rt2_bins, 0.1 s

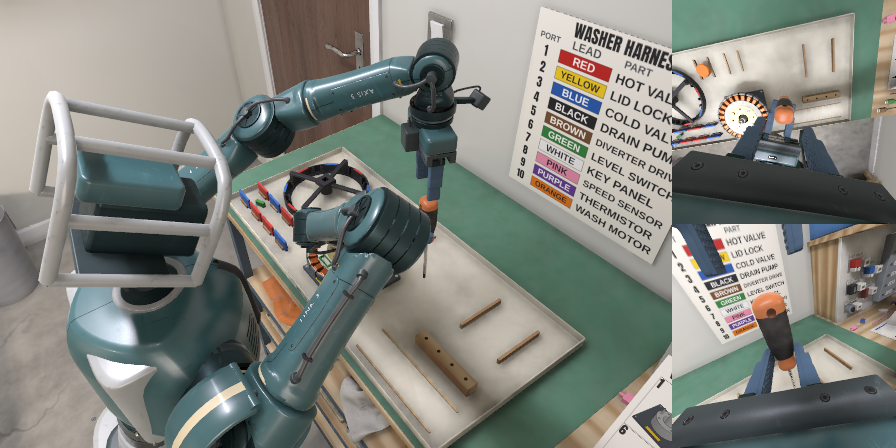R 491 -41 220, 88 -40 -24, -41 -91 0, 28. L 495 -43 332, -1 0 -100, -40 -92 1, 52. Base. Camera 19 -561 878, 36 65 -67, 83 -55 -7

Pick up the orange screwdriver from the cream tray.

0 128 128 128 128 128 128 255 130 127 121 128 128 128 134 128 128 128
